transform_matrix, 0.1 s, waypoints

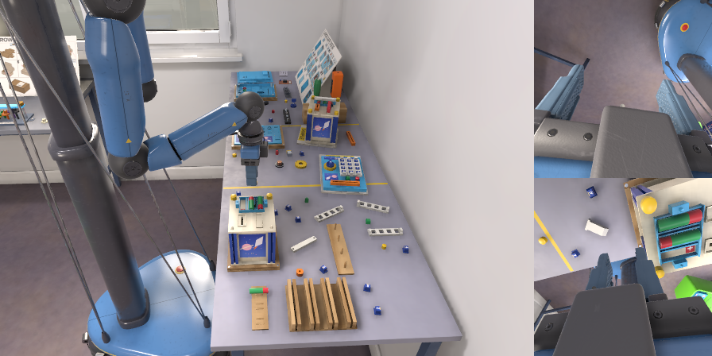R 343 -186 181, 0 -1 -100, -34 -94 1, 32. L 80 509 194, 0 0 -100, 0 -100 0, 94. Base. Camera 120 -1046 846, 24 76 -60, 95 -30 0
right matrix: 0.940 -0.342 0.003 0.343 -0.342 -0.940 -0.007 -0.186 0.005 0.006 -1.000 0.181; gripper: 0.032
left matrix: 1.000 0.001 0.001 0.080 0.001 -1.000 0.003 0.509 0.001 -0.003 -1.000 0.194; gripper: 0.094
base: 0.000 0.000 0.000

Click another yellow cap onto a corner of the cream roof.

right matrix: 0.940 -0.341 0.004 0.361 -0.341 -0.940 0.001 -0.131 0.003 -0.002 -1.000 0.154
left matrix: 1.000 0.000 0.000 0.080 0.000 -1.000 0.000 0.509 0.000 0.000 -1.000 0.194
